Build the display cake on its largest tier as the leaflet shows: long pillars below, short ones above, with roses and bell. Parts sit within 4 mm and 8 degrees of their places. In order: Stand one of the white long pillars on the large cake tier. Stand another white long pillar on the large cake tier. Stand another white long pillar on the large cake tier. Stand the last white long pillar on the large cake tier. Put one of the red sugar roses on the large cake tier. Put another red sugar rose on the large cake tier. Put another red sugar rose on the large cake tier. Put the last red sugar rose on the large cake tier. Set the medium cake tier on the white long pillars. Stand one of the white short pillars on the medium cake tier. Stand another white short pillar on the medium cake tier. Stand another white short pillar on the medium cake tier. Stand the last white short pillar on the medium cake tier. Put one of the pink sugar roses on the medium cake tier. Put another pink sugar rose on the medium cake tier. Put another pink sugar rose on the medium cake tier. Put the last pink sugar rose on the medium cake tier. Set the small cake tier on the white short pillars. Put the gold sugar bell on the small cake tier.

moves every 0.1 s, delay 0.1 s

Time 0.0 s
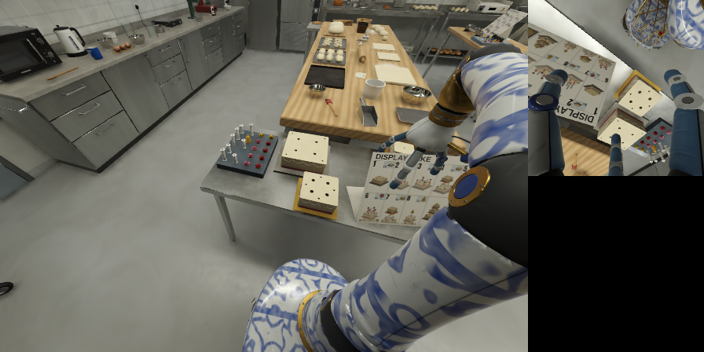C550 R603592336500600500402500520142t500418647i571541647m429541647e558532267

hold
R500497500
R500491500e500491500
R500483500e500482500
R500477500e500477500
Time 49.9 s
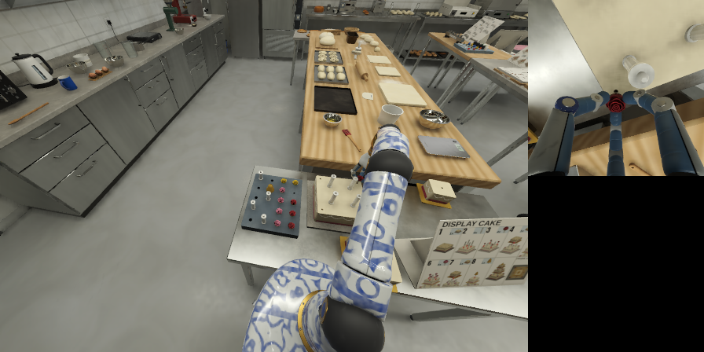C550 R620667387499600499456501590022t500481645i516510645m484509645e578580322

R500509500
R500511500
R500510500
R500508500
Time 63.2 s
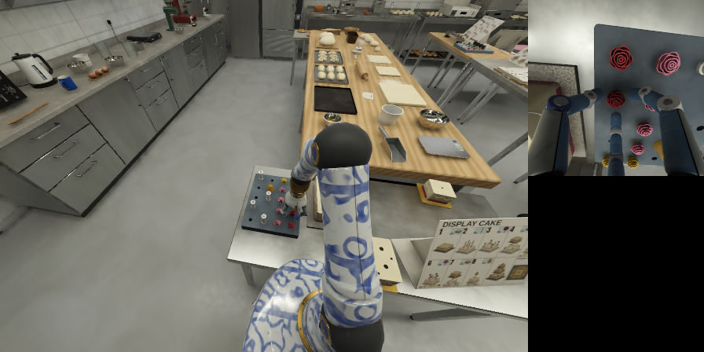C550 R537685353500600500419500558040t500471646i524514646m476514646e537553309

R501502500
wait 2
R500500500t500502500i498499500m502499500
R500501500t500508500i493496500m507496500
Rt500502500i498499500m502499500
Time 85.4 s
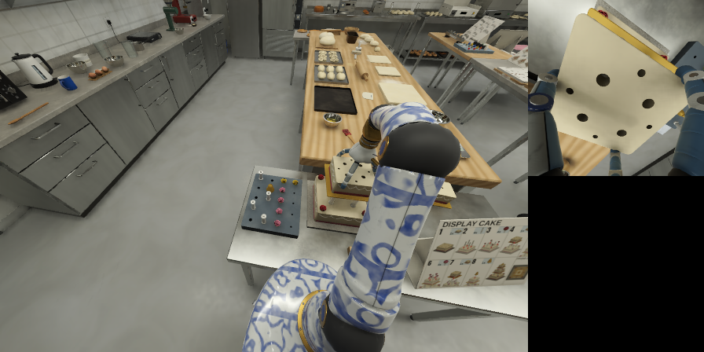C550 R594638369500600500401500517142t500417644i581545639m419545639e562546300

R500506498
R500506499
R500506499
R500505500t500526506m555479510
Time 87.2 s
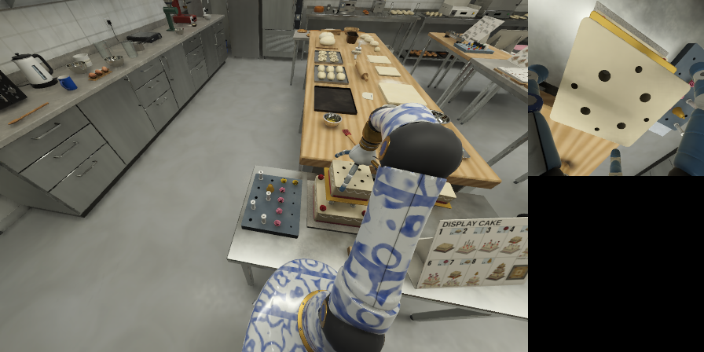C550 R594637369500600500402500518142t500398632i593553631m406554630e562546300

R500487499i499500500
R500496500i499499501m501500500
Rm501500501
hold
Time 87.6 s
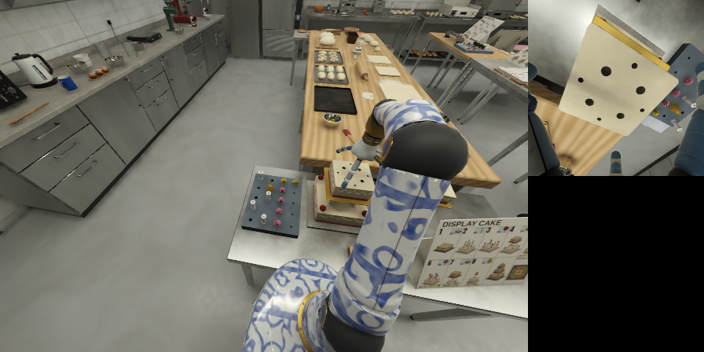C550 R594633369500600500402500518142t500393629i593554630m407554630e561545298

R499498500t500503503i497498502m503498502
R496493500t500509508i491495506m509495506
R489489500t500512510i489494508m511494507
R474489501t500512509i489494508m510494507
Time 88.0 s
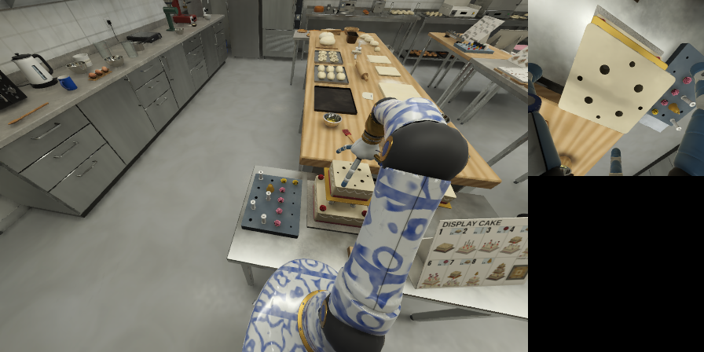C550 R593631369500600500402500518142t500399634i588551634m412551634e561545298

R459492502500499500500t500511508i490495508m510495508
R451497502t500511507i489494508m509495507
R447501502t500510506i490494507m509495507
R447506503t500509504i489494505m510494505
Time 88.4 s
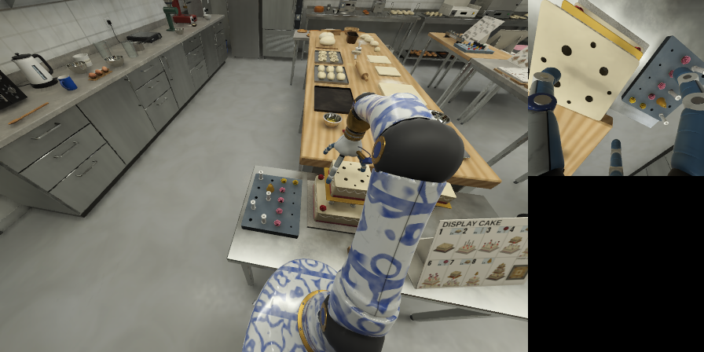C550 R575628370500600500401500517142t500413644i576544643m423545643e555542295

R447510503500499500500t500507502i490494502m510494503
R449516503t500506501i491495501m510494502
R452522502t500504500i490494500m510494500e482504507
R455528502t500505500i490494500m510494500e482506510
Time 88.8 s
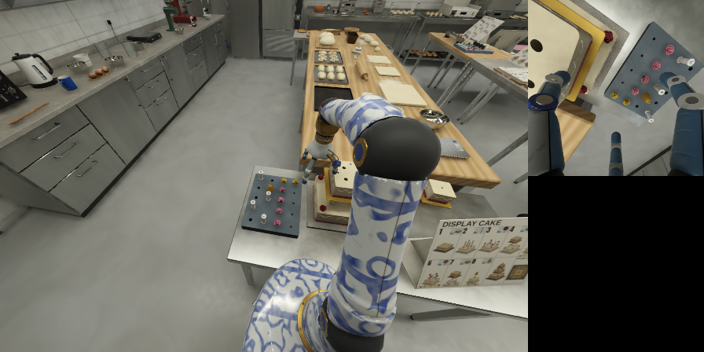C550 R552634372501600500401501516135t500423647i564537647m435537647e548542295

R457532502500499501500t500508500i490494500m509494500e484508512
R459534502t500509500i490494500m510494500
R460534502t500509500i490494500m510494500
R459534502t500508500i490494500m510495500
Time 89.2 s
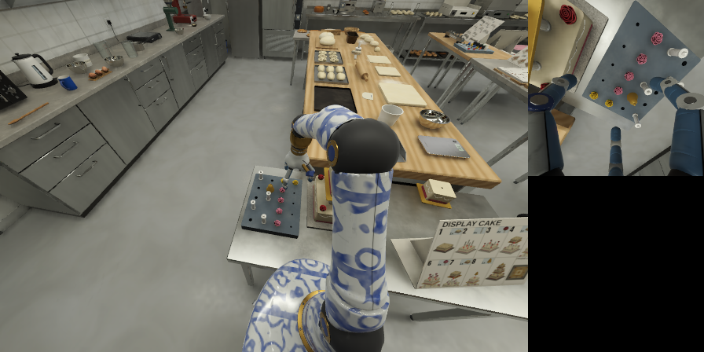C550 R534648373500600499401500516109t500432647i552530647m447530647e540545301

R459535502t500508500i490494500m510494500
R461533502t500509500i490494500m510494500
R464530502t500509500i490494500m510494500
R473523501t500510500i490494500m510494500
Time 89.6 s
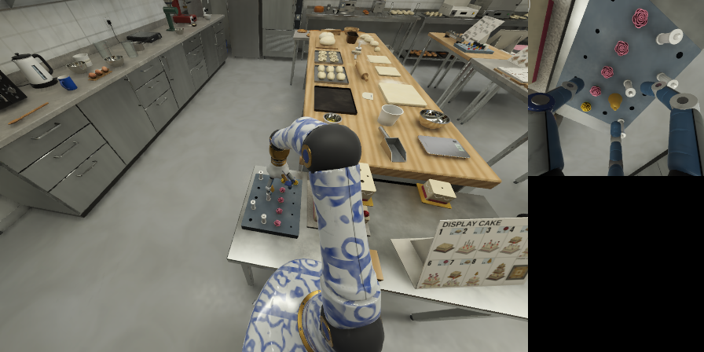C550 R517663374500600499401500516084t500443647i540523647m459523647e532552308

R482514501501499500500t500509500i489494500m511494500
R492506500t500509500i489494500m511494500
Rt500511500i495497500m509495500
R500500500t500512500i495497500m505497500
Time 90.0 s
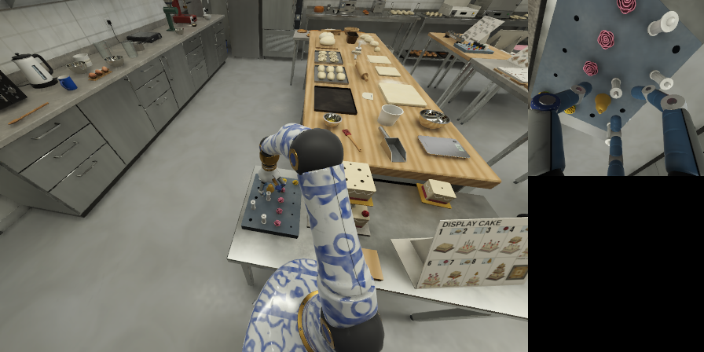C550 R510668374501600500401501515058t500454647i528516647m471516647e528557311

Rt500513500m503498500
Rt500507499i498499499
Rt500507498i491495497m509495497
Rt500501500i499500500m501500500
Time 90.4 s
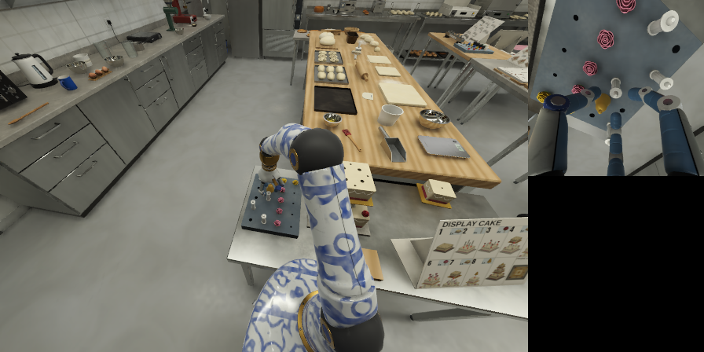C550 R510668374500600500401500515043t500467647i524514646m476514647e527557311

R501504500t500503500i498499500m503499499
R501510500t500512497i489493495m512493495
R501517500t500502500i503501501m497501501
R500522499t500500501
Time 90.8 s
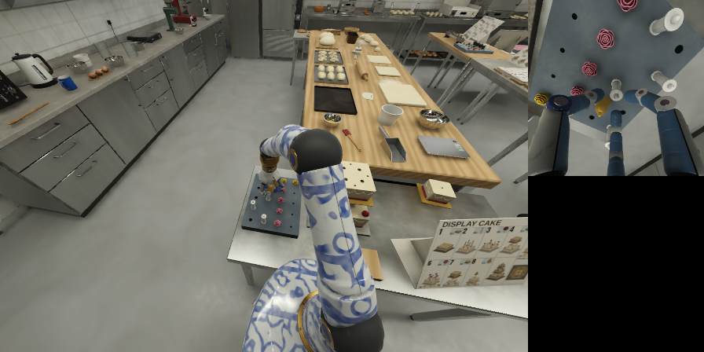C550 R510672374500600500401500515024t500476645i516509644m485509644e527559313

R500521500m491505503
R500514500
R500507500
hold
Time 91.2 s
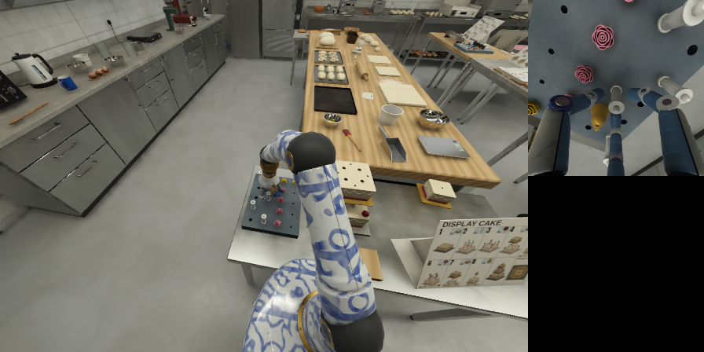C550 R510679374500600500401500515039t500472647i524513647m476514647e527562315

hold
Rt500501500i499500500m501500500
R500501500t500507500i494497500m506497500
Rt500512500i489494500m511494500
R500501500t500513500i489494500m511494500
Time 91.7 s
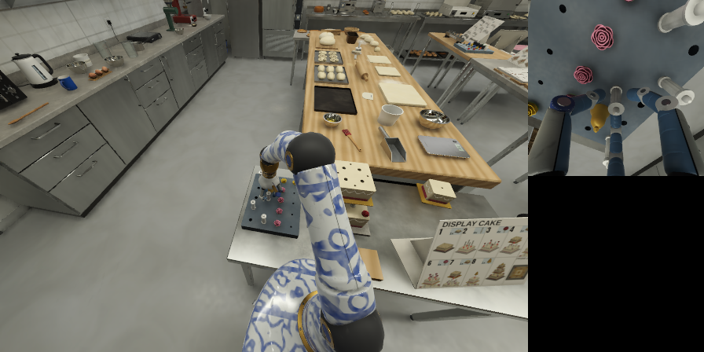C550 R510679374500600500401500515033t500476647i522512647m478512647e526562316

Rt500503499i497498499m503498499
R501501500t500509496i489494494m511494494
Rt500503500i496498500m504498500
R500500500t500507497i491495496m509495496
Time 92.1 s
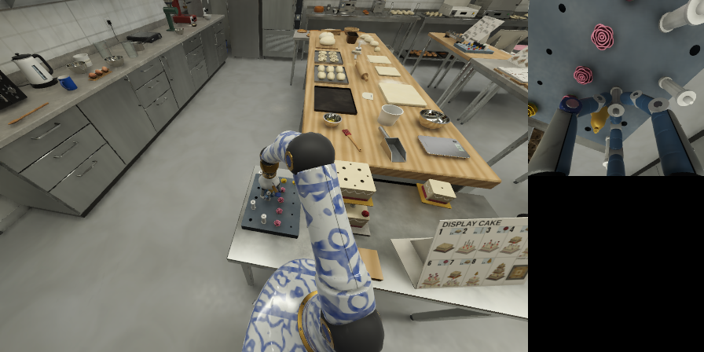C550 R510680374500600500401500515013t500486646i513508646m487508646e526562316

R500497499t500513493i483490490m516490490
R500491500t500518489i477486483m523486483
R501482500i478487484m522487484
R505471500t500517491m522488485
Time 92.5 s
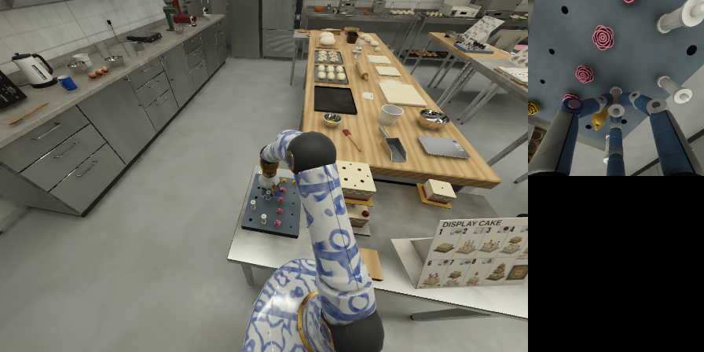C550 R510677374500600500401500515011t500487645i511507645m488507645e527561315

R512462500i479487485
R524460500
R535461501e517481484
R541463501499501500500e518483485
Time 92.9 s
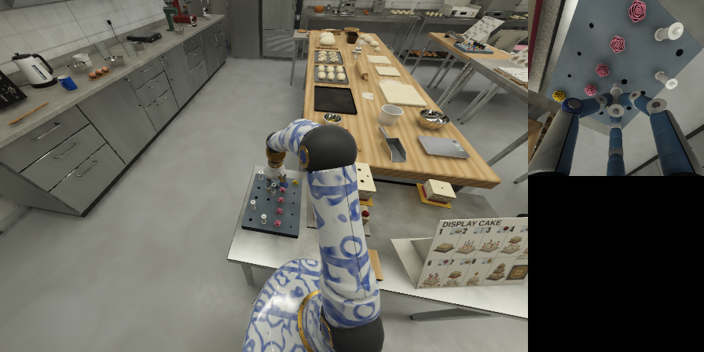C550 R520659375500600501401500515010t500487645i511507645m488507645e533551307

R542465501e519485486
R541466501e518487487
R542465501e517489487
R542464501500501500500
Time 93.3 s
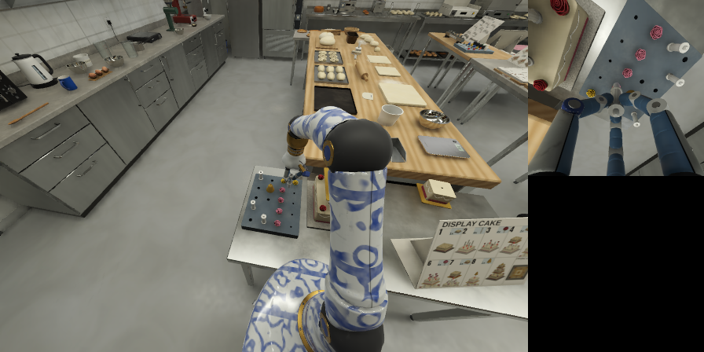C550 R538644375500600500401500516010t500487646i511507645m488507645e541545301

R542465501
R542465501
R542465502
R542465502
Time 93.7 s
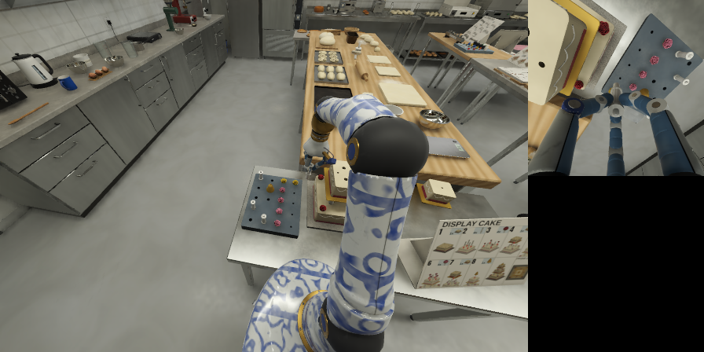C550 R554631375500600501401500517010t500487646i511507645m488507645e546543297

R544467501
R547472501500501500500
R550477501
R553484502499501499500
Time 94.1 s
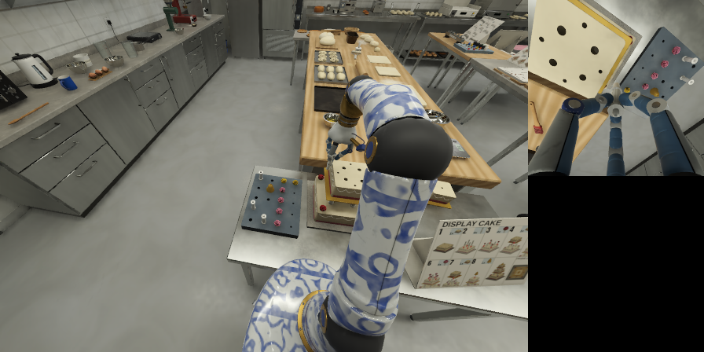C550 R573618375499600501401499517010t500487646i511507645m488507645e553542296

R554490502
R551497502500501500500
R547501502
R535506501
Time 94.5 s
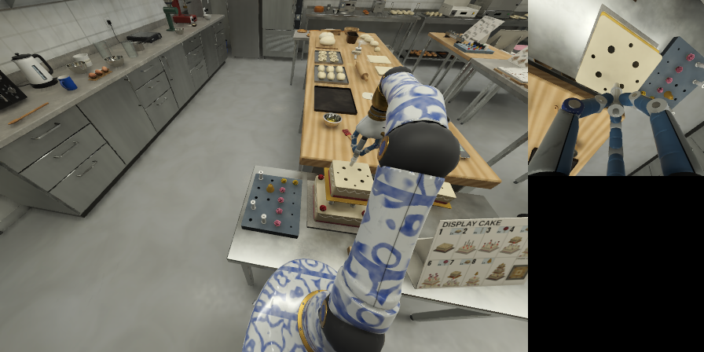C550 R596614375499600500402499518010t500487646i511507645m488506645e562547300

R521509501
R508506500
R502502500
hold
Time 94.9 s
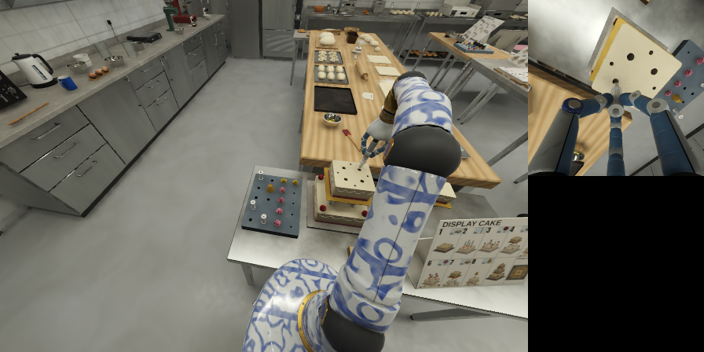C550 R604617375499600500402499518010t500487646i511507645m488506645e567550303

R500500500
R500501500500500499500
R500504499500500498500i480486485m523489485
R500508498501500497500
R500509499
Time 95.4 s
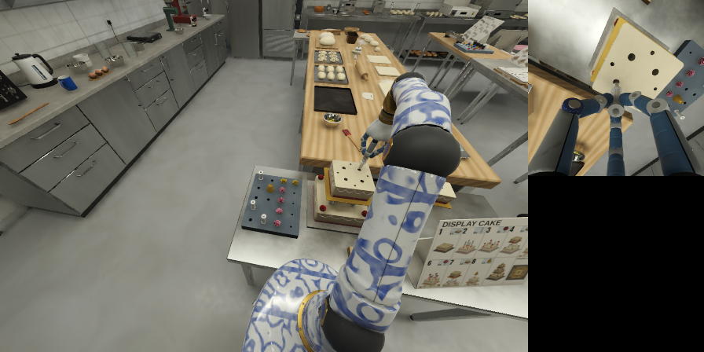C550 R604618375501600500402501518010t500487646i511507645m488507645e566550303

R500509499
R500513500
R500515500
R500514500
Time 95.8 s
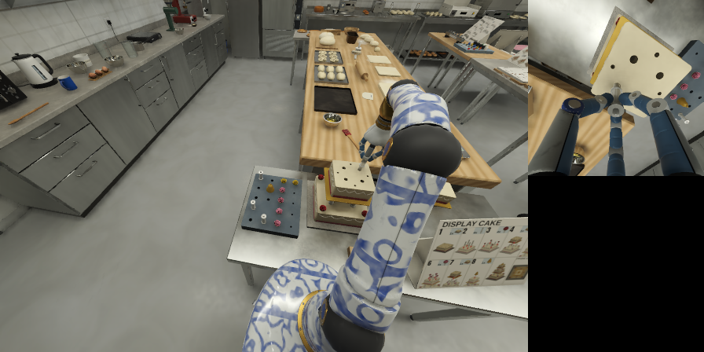C550 R604623375503600501402503518010t500487646i512507645m489507645e565549302

R500512500
R500507500
hold
hold
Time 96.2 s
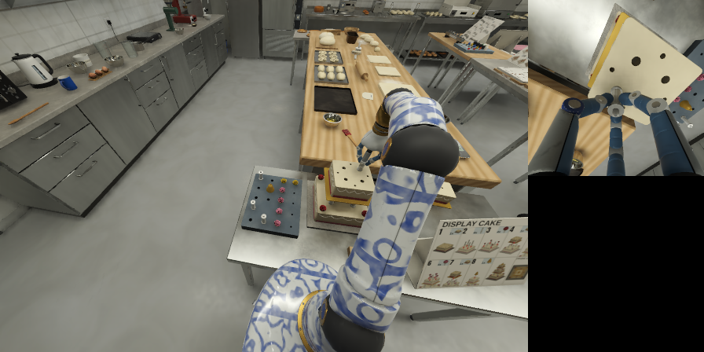C550 R604627375503600501402503518010t500487646i512507645m489507645e566550303

R500500500t500509496i489493494m512494494
R500499500t500501500i499500500m501500500
Rt500499500i501500500m499500500
R500499500t500499500i501501500m499501500
R500499500t500498499i501501499m499501499
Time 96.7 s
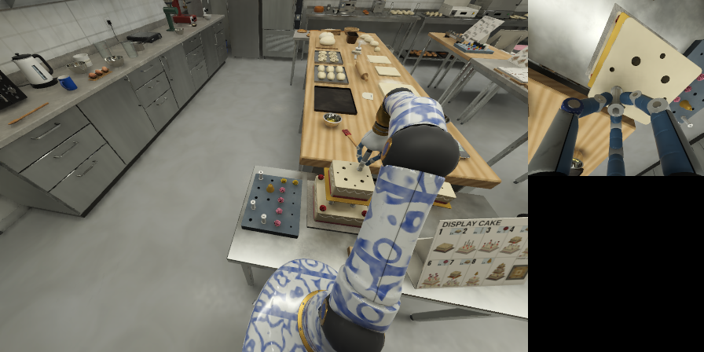C550 R604627375503600501402503518014t500485646i513508646m487508646e566550303

R500497500t500498499i502501499m498501499
R500491500t500491500i508505500m492505500
R499483499t500489501i510505501m490506501
R495473498500501500500i508505501
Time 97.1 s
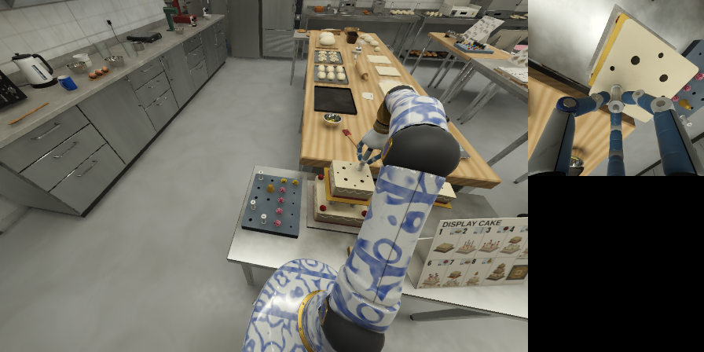C550 R604623375503600501402503518029t500477646i520511646m481511646e565549302

R489468496500502500500
R476478492499505500500t500498500
R464493488499508501500
R457507486500510501500i501500500
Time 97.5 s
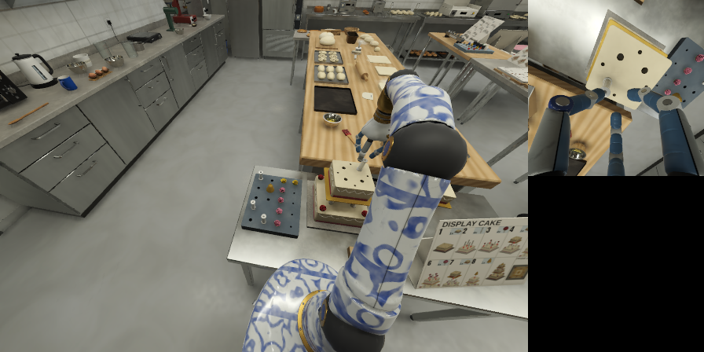C550 R596615373503600500403503524039t500473647i524514646m476514646e562546299

R454516485500511501500e476486482
R454523485500512500500
R455526485499513500500
R456527485499514501500
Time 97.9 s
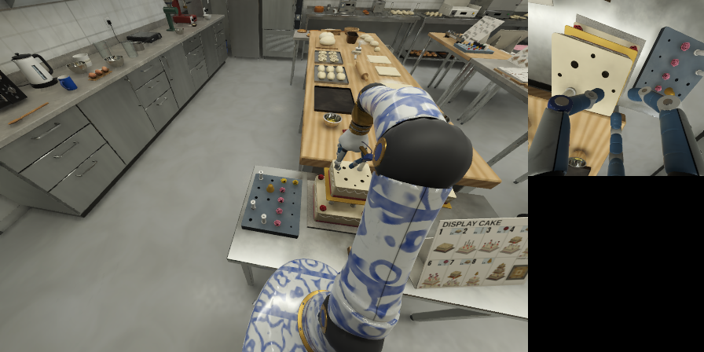C550 R574624366503600500409503542040t500472647i524514646m476514646e551539290

R457527485500514501500
R457527485500514501500
R457527486500514501500
R457527486500514501500
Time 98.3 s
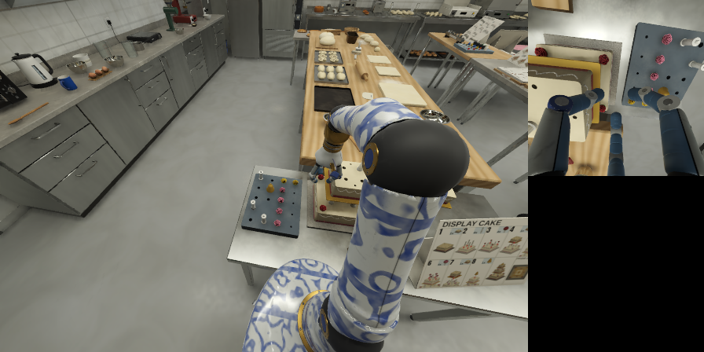C550 R558634361502600500419502558040t500472647i524514646m476514646e547537287

R456528486500514501500
R456527485500514501500
R457528485500514501500
R457528486500514501500
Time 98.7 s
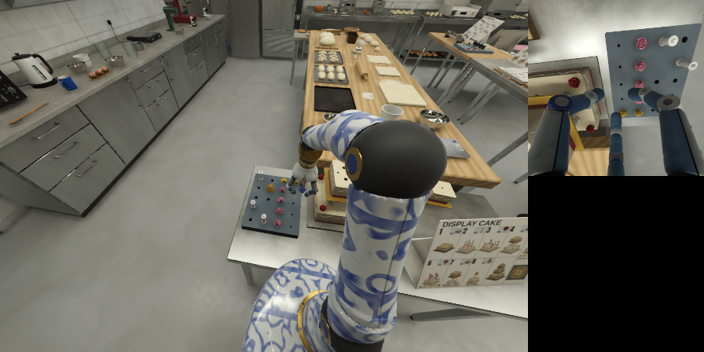C550 R536648354501600500435501576040t500472647i524514646m476514646e539538288

R457528486500513501500
R457527485500512501500
R457527485500511500500
R458526486500510500500
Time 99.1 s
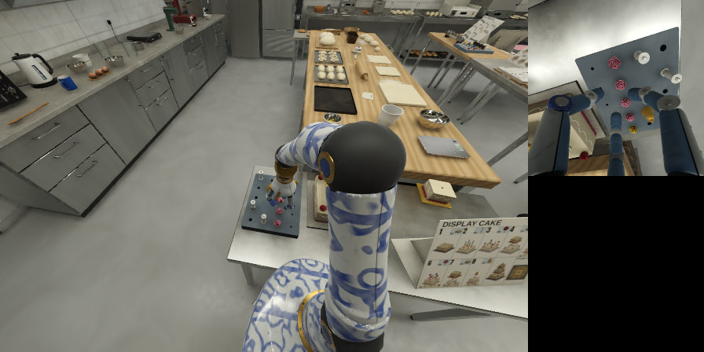C550 R520658349501600500448501586040t500472647i524514646m476514646e533540290

R461524488501508501500
R472518491501506501500
R482512493500503501500
R491505497500501501500
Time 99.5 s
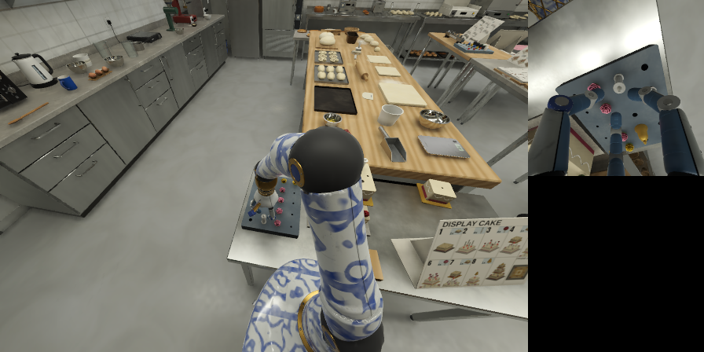C550 R505668344501600500458500591040t500472647i524514646m476514646e523544294

R498501499
hold
hold
R500507500
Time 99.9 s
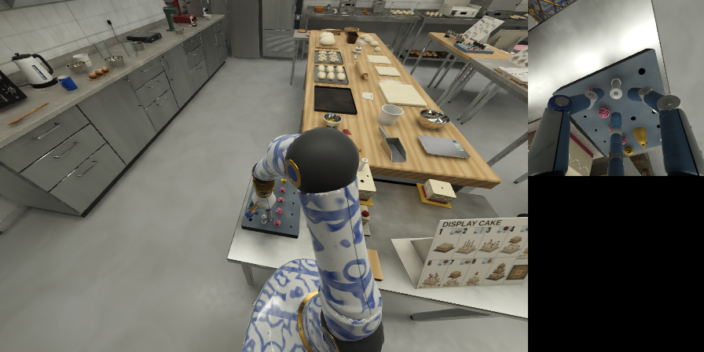C550 R504669344500600500459500591040t500472647i524514646m476514646e523544294

R500514500
R500519500e491509510
R501521500
R501517500
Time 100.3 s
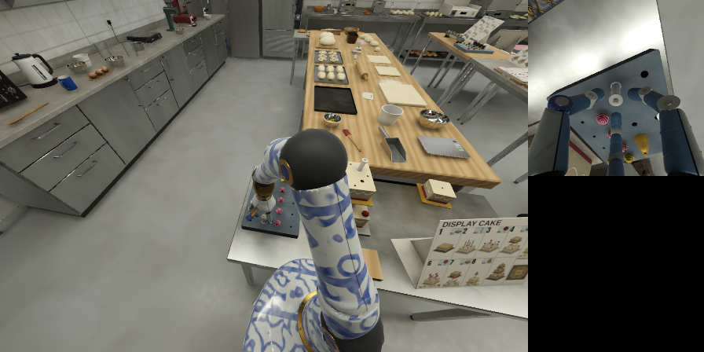C550 R504675344500600500459500591040t500472647i524514646m476514646e521547297

R500511500
hold
hold
hold
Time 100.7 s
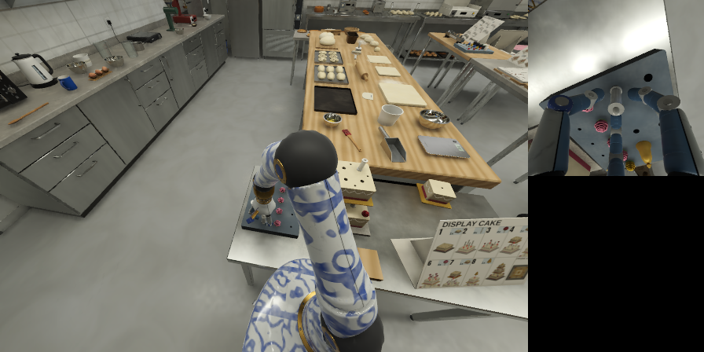C550 R504679344500600500458500591040t500472647i524514646m476514646e519549300

R500500500
Rt500503500i498499500m502499500
Rt500508500i493496500m507496500
R500501500t500512500i490495500m510494500
Rt500512500i490494500m510494500
R500501500t500501500i497499500m502498500
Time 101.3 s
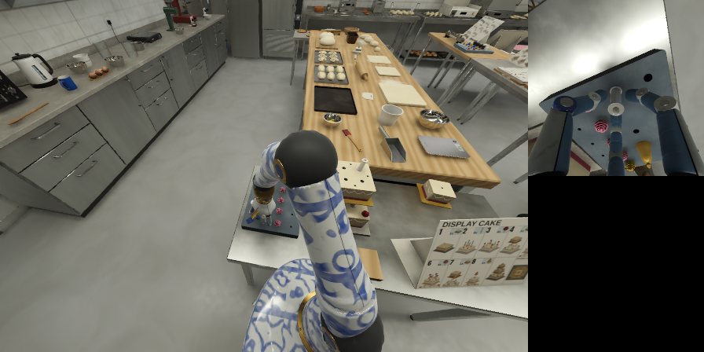C550 R504680344500600500458500591023t500481647i518510647m483510647e519550300

Rt500506497i492495496m508495496
R500501500t500503500i498499500m502499500
R500500500i497498501m503498501
R500497500t500503498i495497497m506497497
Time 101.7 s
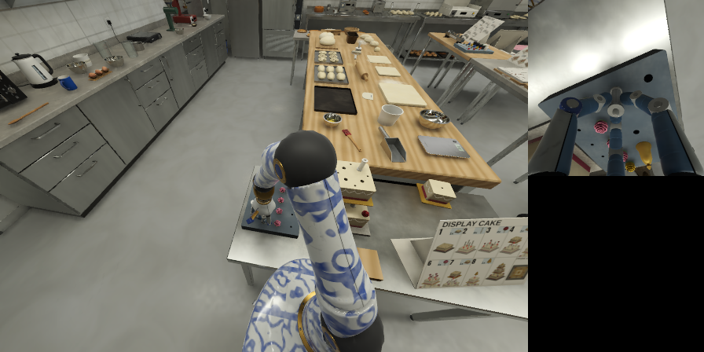C550 R504680344500600500458500591014t500485646i513508646m487507646e519550300

R501490500t500510493i485491490m515491490
R502481500t500517489i478487483m522487483
R506470500t500516491i479488486m521488485
R513462502500501500500m520489486
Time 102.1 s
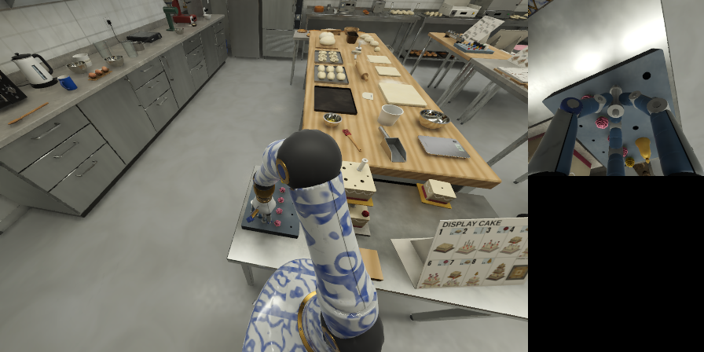C550 R504676344500600500458500591011t500486645i512507645m488506645e520547297

R526460505i480489487
R538461507499502500500
R543464508499503500500
R543465508500503499500
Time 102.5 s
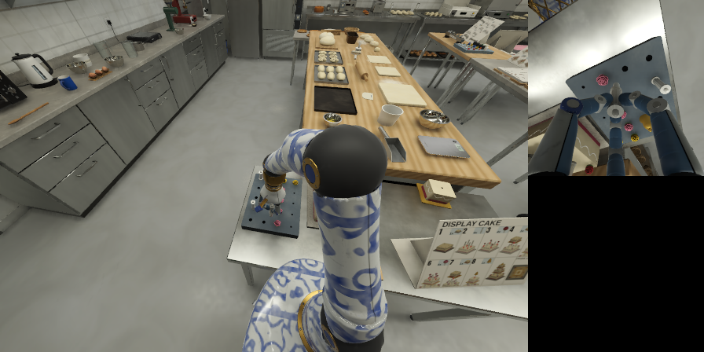C550 R515659346499600500460499592011t500486645i512506645m488506645e529540288

R543464508500503499500
R545464508
R544465508499503500500
R544465508499504499500
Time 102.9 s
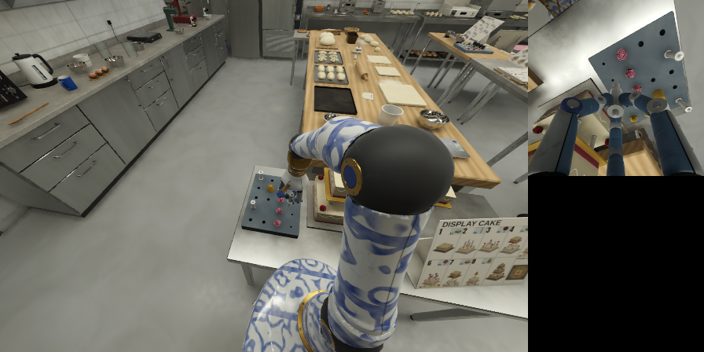C550 R536642349499600501464499593011t500486645i512506645m488506645e540534280

R544464508500503499500
R544465509500503499500
R544466508499504500500
R545468509499504500500
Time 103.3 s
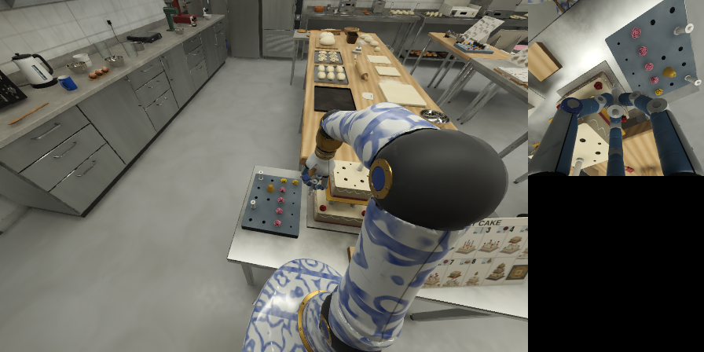C550 R555626352500600500469500595011t500486645i512507645m488506645e544533277

R548473509500503499500
R551478510500503499500
R553485510500504500500
R554492511500504500500
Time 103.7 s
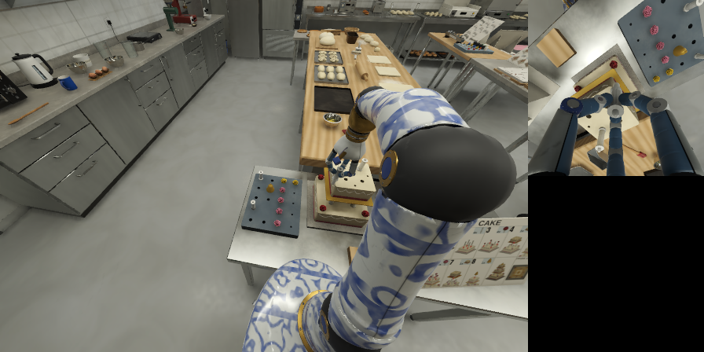C550 R576615356500600500474500597011t500486645i511507645m488506645e549535282

R554497510500503499500
R550501509500502499500
R535507507
R521510504501501499500
